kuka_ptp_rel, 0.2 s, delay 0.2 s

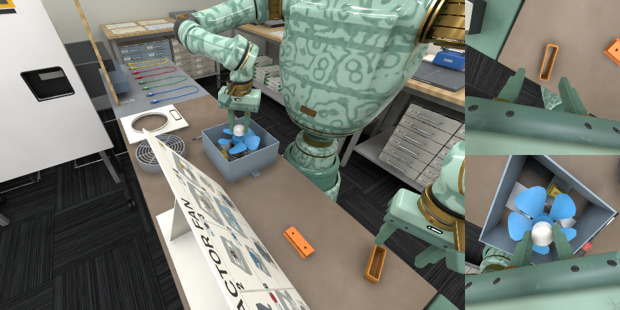R joints 82 32 -89 119 -141 110 18, 381 -94 117, 0 0 -100, 56 -83 0, 33. L joints 108 71 -123 113 -119 80 29, 407 372 89, 0 0 -100, 16 -99 0, 56. Torso joints 326. Base. Camera 759 293 491, -50 -55 -67, -74 68 -1

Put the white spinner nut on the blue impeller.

R: PTP_REL {A1 -0.95, A2 -0.10, A3 1.23, A4 -0.29, A5 -0.43, A6 0.99, A7 23.84}
R: GRIP(0.1)
L: PTP_REL {A1 0.07, A2 0.04, A3 0.01, A4 0.00, A5 0.03, A6 0.06, A7 -0.08}
